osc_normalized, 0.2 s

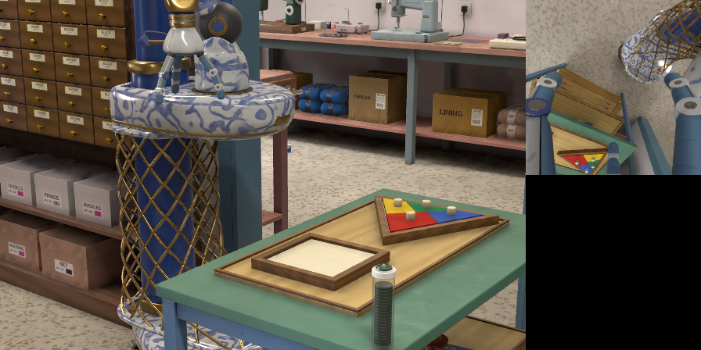R 184 -267 248, 0 0 -100, 0 100 0, 142, tips 0 -82 147, 71 41 147, -71 41 147. Base. Camera 1553 -1684 578, -61 75 -26, 78 63 -1

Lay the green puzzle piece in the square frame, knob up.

[0.000, 0.000, 0.000, 0.000, 0.000, 0.000, -1.00, 0.000, 0.000, 0.000, 0.000, 0.000, 0.000, 0.000, 0.000, 0.000, 0.041, -0.027, 0.000]
